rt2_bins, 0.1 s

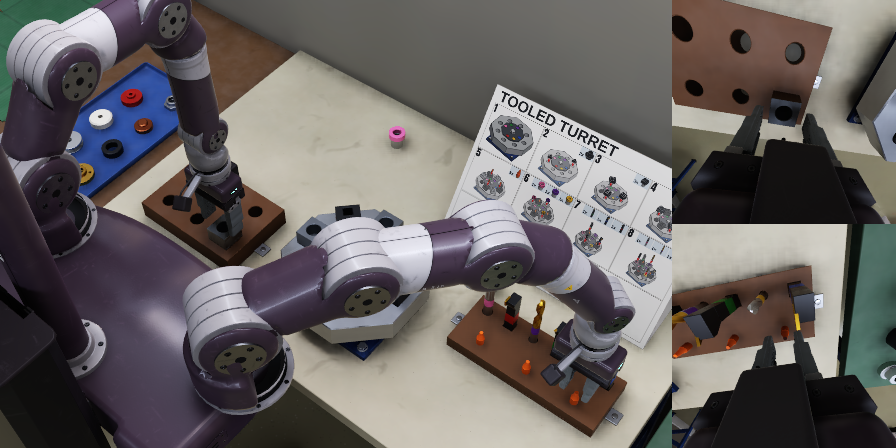R 466 -485 77, 0 0 -100, 1 -100 0, 28. L 355 184 96, 0 0 -100, 1 -100 0, 58. Base. Camera -291 -690 1362, 47 43 -77, 64 -77 -4

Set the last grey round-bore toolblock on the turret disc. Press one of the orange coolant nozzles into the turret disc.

0 128 128 121 128 128 128 178 128 128 121 128 128 128 98 128 128 128
